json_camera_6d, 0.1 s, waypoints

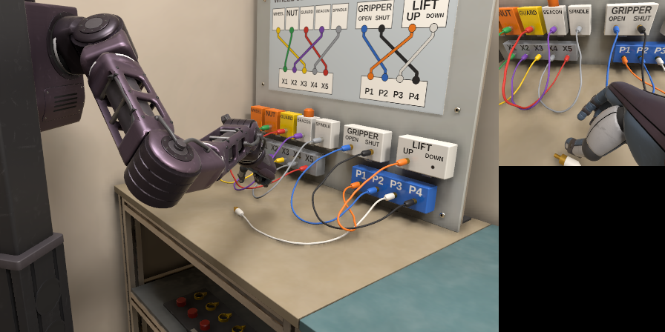R 2 30 1029, -36 58 73, 89 -1 45, 17, tips 12 19 104, 13 60 106, 5 37 62, -9 34 55, -18 33 49. Base. Camera 408, 1 -96 -28
{"arm": {"position": [0.002, 0.030, 1.029], "rotation": [-0.270, -0.818, 0.509, 0.891, -0.012, 0.453], "gripper": 0.017, "thumb": [0.012, 0.019, 0.104], "index": [0.013, 0.060, 0.106], "middle": [0.005, 0.037, 0.062], "ring": [-0.009, 0.034, 0.055], "little": [-0.018, 0.033, 0.049]}, "base": [0.000, 0.000, 0.000]}

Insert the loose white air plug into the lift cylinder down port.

{"arm": {"position": [-0.001, 0.079, 0.989], "rotation": [-0.267, -0.831, 0.489, 0.929, -0.086, 0.360], "gripper": 0.017, "thumb": [0.012, 0.019, 0.104], "index": [0.012, 0.060, 0.106], "middle": [0.005, 0.036, 0.061], "ring": [-0.009, 0.034, 0.054], "little": [-0.018, 0.034, 0.049]}, "base": [0.000, 0.000, 0.000]}
